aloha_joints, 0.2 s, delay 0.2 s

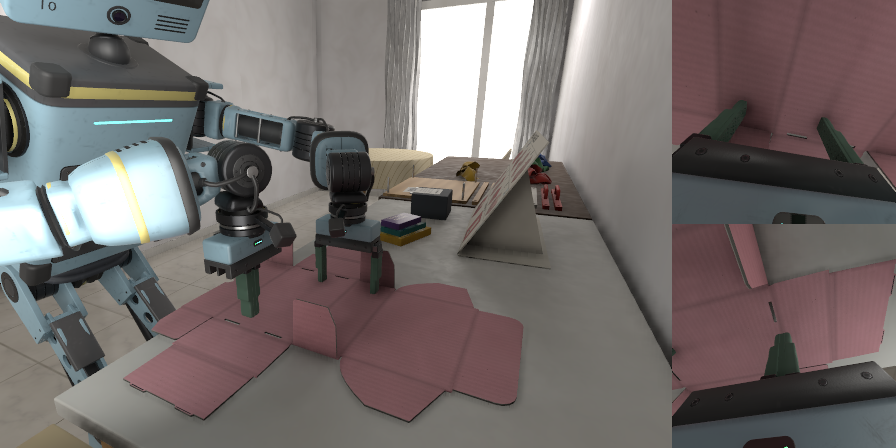R joints 98 28 -72 94 73 -99 64, 526 -125 47, 0 0 -100, -2 -100 0, 0. L joints 107 16 -88 70 80 -86 -36, 591 82 15, 0 0 -100, -100 1 0, 99. Torso joints 383. Base. Camera 865 -517 331, -43 86 -30, 90 44 0
[1.874, 0.274, -1.529, 1.224, 1.395, -1.498, -0.632, 0.90, 1.716, 0.487, -1.260, 1.647, 1.267, -1.724, 1.110, 0.00, 0.383, 0.000, 0.000, 0.000]

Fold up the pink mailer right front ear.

[1.861, 0.269, -1.536, 1.212, 1.391, -1.486, -0.644, 0.91, 1.598, 0.780, -1.221, 2.041, 1.285, -1.724, 1.204, 0.00, 0.383, 0.000, 0.000, 0.000]
